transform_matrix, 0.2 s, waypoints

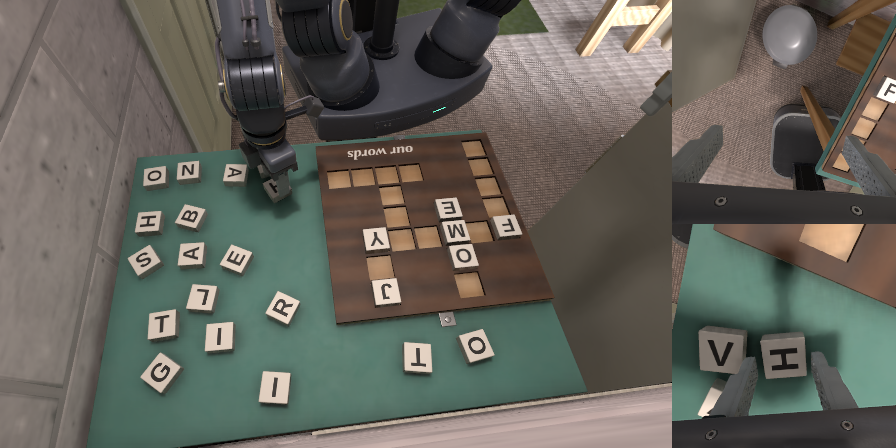R 275 -373 42, 0 0 -100, 98 19 0, 49. L 501 200 244, 0 0 -100, 0 -100 0, 110. Base. Camera 697 -434 615, -44 20 -88, 38 92 1
right matrix: -0.188 0.982 -0.005 0.275 0.982 0.188 -0.001 -0.373 0.000 -0.005 -1.000 0.042; gripper: 0.049
left matrix: 1.000 0.000 -0.002 0.501 0.000 -1.000 0.001 0.200 -0.002 -0.001 -1.000 0.244; gripper: 0.110
base: 0.000 0.000 0.000

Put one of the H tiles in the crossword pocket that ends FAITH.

right matrix: -0.192 0.981 -0.006 0.274 0.981 0.192 -0.005 -0.374 -0.004 -0.006 -1.000 0.040
left matrix: 1.000 0.000 -0.001 0.501 0.000 -1.000 0.000 0.200 -0.001 0.000 -1.000 0.244
